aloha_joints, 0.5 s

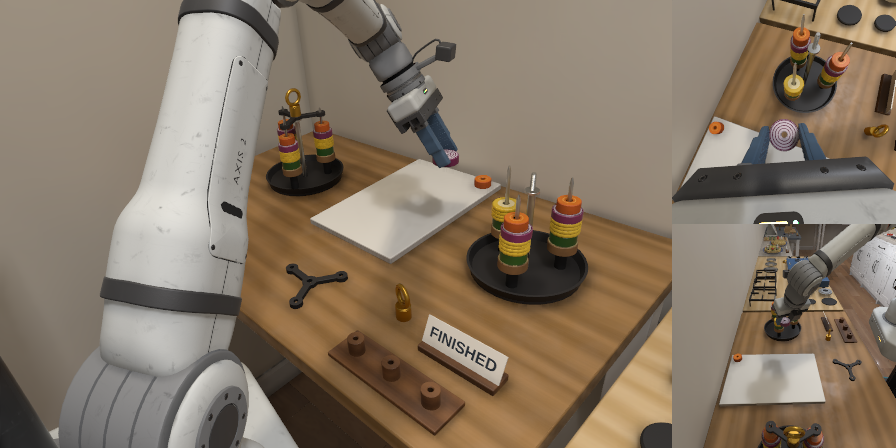R joints -38 36 84 -33 66 -72, 603 278 1030, 28 -41 -87, -82 -57 0, 41. Torso joints 500. Base. Camera 72 -319 1393, 39 76 -52, 85 -52 -11
[-0.657, 0.624, 1.461, -0.578, 1.155, -1.255, 0.37, 0.500, 0.000, 0.000, 0.000]

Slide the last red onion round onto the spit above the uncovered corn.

[-0.489, 0.575, 1.455, -0.577, 1.179, -1.330, 0.34, 0.500, 0.000, 0.000, 0.000]
